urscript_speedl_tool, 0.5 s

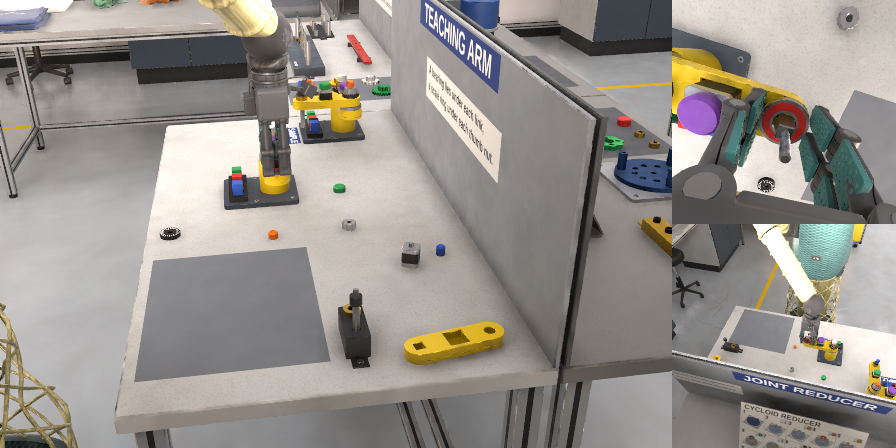R -123 527 1256, 0 100 0, 14 0 -99, 46. Base. Camera 652, -1 47 88, 100 2 0

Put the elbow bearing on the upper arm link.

speedl(in_tool([0.000, 0.000, 0.001, 0.00, 0.00, 0.00]), a=5)
rq_move(116)
set_base([0.000, 0.000, 0.000])
